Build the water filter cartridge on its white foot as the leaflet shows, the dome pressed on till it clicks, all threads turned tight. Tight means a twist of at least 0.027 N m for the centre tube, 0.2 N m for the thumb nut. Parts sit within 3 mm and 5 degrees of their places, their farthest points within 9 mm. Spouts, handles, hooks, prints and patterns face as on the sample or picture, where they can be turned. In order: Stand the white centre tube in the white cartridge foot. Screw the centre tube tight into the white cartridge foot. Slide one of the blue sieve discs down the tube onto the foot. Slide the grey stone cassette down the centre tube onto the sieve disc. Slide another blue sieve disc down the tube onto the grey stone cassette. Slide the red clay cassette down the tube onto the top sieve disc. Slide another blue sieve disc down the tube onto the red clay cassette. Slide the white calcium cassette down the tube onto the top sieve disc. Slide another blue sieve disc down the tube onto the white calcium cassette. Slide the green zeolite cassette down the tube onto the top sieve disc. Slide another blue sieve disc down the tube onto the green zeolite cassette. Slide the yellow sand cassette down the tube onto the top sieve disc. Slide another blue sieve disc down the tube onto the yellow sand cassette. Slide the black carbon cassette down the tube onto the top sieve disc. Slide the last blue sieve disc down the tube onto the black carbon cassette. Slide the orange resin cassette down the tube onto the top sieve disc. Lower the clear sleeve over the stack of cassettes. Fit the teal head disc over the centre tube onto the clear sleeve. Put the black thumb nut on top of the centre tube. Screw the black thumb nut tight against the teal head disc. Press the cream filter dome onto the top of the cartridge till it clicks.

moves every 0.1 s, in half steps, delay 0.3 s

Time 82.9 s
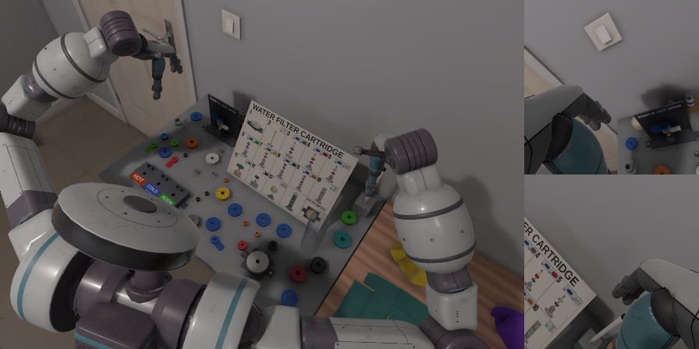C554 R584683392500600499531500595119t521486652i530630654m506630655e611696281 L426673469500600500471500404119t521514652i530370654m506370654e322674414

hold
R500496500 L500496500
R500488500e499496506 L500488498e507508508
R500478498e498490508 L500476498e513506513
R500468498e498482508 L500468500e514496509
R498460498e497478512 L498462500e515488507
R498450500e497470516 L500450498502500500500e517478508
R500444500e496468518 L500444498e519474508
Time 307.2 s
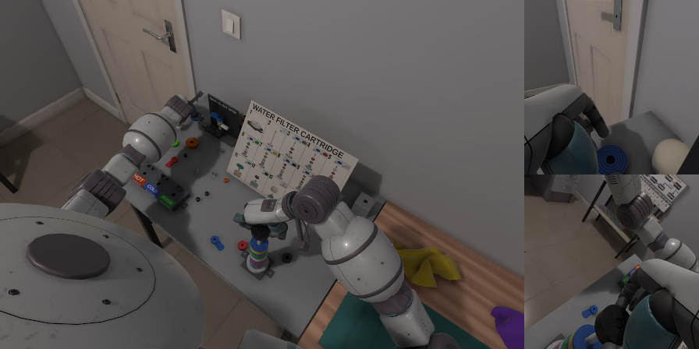C554 R506707354503600506405501531028t524525634i524592636m509555579e600702275 L432756522539585536568500427034t523479639i523405640m509445593e390698374

R502514502472500508500
R502516500474502509500
R502528500478502507500
R500542500483500504500
R500550500
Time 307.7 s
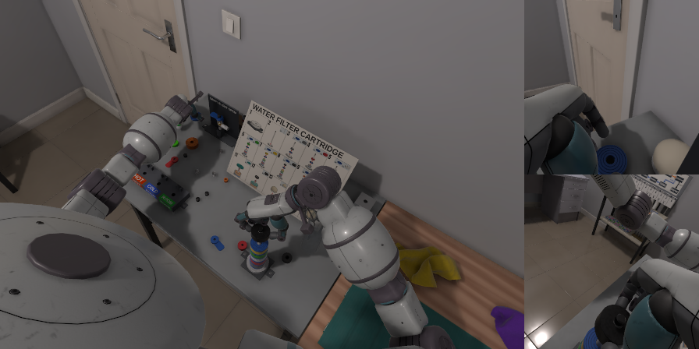C554 R506710353495598483405501530028t524525634i524592636m509555579e598703278 L432756522539585536568500427034t523479639i523405640m509445593e390698374

R500550500
R502538500
R500524500
R500510500
hold
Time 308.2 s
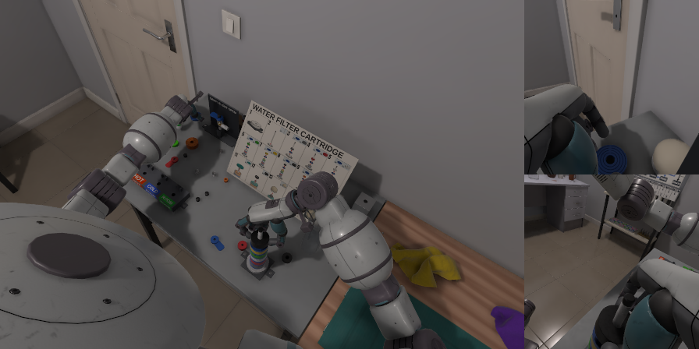C554 R506722353492596473405501530028t524525634i524592636m509555579e595708276 L432756522539585536568500427034t523479639i523405640m509445593e390698374

hold
Rt501502499i501497499m500500499 L500494500
R500498500t500501500i500499500m500500499 L500484500498502502500
R500496500t500499500i500500501m500500501 L500466502497506503500
R500494500i500501502m500500501 L500452502497510505500
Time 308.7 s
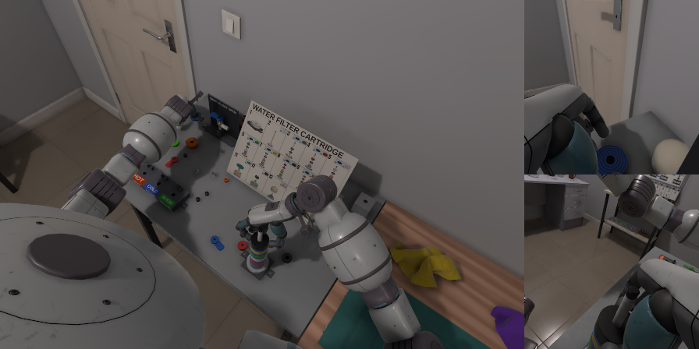C554 R506723353493596473405501530028t524525634i524592636m509555579e595708276 L432756522539585536568500427034t523479639i523405640m509445593e390698374

R503492507t500499500i500501502 L500446500495510505500
R507488516t500499500i499501503 L502448500495510505500
R519480535500504500500t499496504i498502506 L502460502497508503500
R534474552500506500500t498494509i498503508m500499504 L500478502497506503500
R549476568500510500500t497495508i499503505m500500507 L500492500
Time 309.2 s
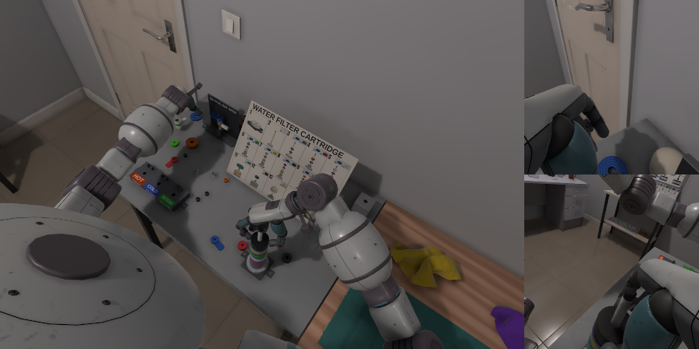C554 R506722354493596473405501530030t524524634i524594638m509555580e595708276 L432746522538587530563500422034t523479639i523405640m509445593e388696376

R559480578500512500500t499498505i500501501m500500507
R566484580502514500500t498500501m500500507
R569486579502516498500t499500500i500500499m500499506
R569492579502516498500t501500500m500499505
R569502579500518498500i500501500
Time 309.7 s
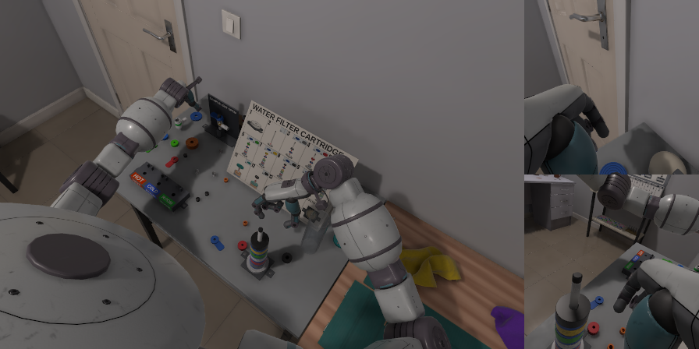C554 R517716370490596474407501538038t522518643i523597645m509555587e596704283 L432741522537589528560500420034t523479639i523405640m509445593e386693377

R571514577500520498500
R573524569500520498500
R568530556502518500500
R560532542502516500500
R543526526500512498500
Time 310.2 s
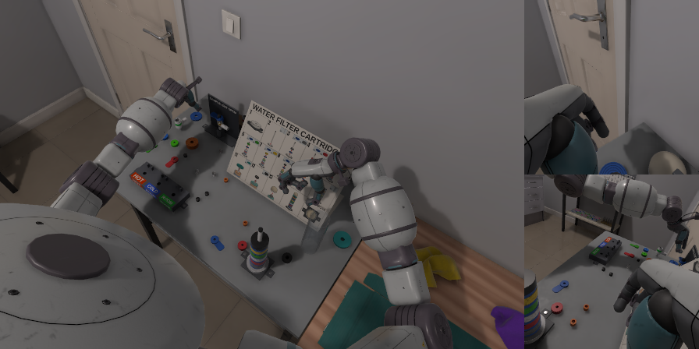C554 R536717390486596475415501552037t522518643i523598644m509554592e596699290 L432741522537589528560500420034t523479639i523405640m509445593e386693377

R525516516
R511508506500502498500
hold
hold
hold
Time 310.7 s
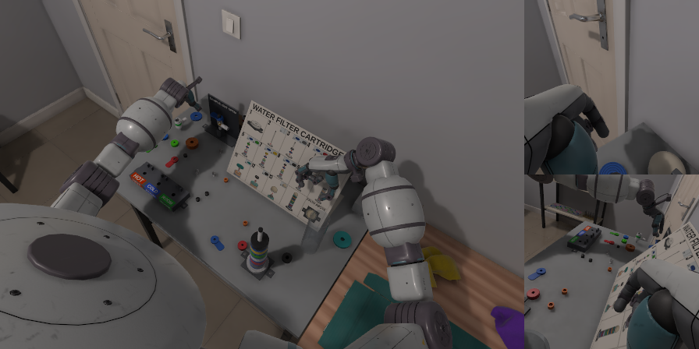C554 R548723399484596477420501561037t522518643i523598644m509554592e595698292 L432741522537589528560500420034t523479639i523405640m509445593e386693377

hold
R502500498 L502500498 B500501500
B501502500
R505500497 L505500497 B501503500
R505502495 L505502495 B502504500
R508502493 L508502493 B502505500
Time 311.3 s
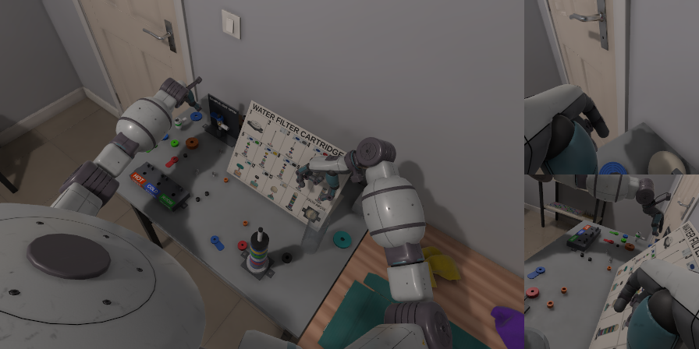C554 R548723399484596477421501561037t522518643i523598644m509554592e595698291 L432741522537589528560500420034t523479639i523405640m509445593e386693377

R510500492 L508500492 B502506500
R512498490 L512500492 B502506500
R513500488 L512500490e494502499 B503507500
R513500488 L515500489 B504508500
R515500489 L515502489 B504509500
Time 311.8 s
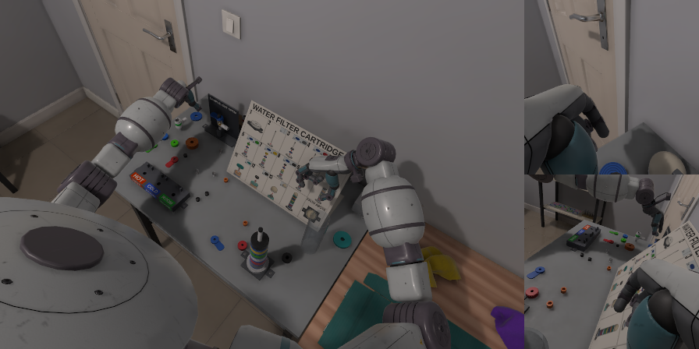C554 R548723399484596477421502561037t522518643i523598644m509554592e595698291 L432741522537589528560500420034t523479639i523405640m509445593e384694378

R515498489 L517502487 B504510500
R518500485 L518500485 B504511500
R520500484 L520500484 B504512500
R520500484 L522500482 B505512500
R520502484 L522500482 B505513500
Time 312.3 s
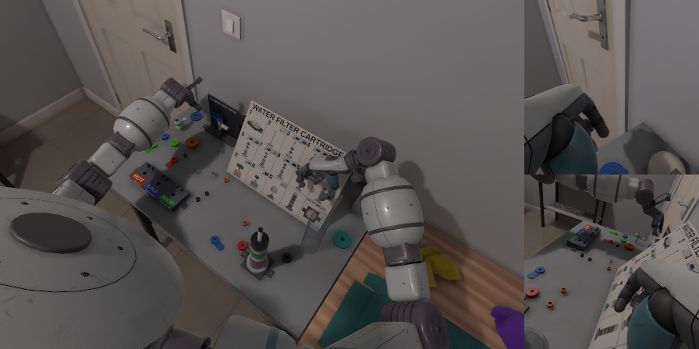C554 R548723399484596477421501561037t522518643i523598644m509554592e593698291 L432741522537589528560500420034t523479639i523405640m509445593e380696380

R522502482500500500500 L522502482 B506514500
R525500481 L522502482 B506514500
R525498481 L523500480 B506514500
R525500481 L525500479 B506515500
R525500479 L527500479 B506515499
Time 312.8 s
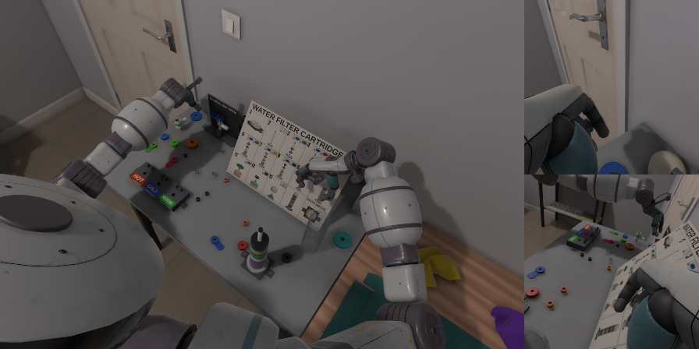C554 R548723399484596477421501561037t522518643i523598644m509554592e590697291 L432741522537589528560500420034t523479639i523405640m509445593e374699382

R525500479 L525500481 B506516499
R527500479 L525500479e499504496 B506516500
R527500479 L527500479 B506516500
R525500479 L527500479 B506516500
R527502477 L528502475 B507516500
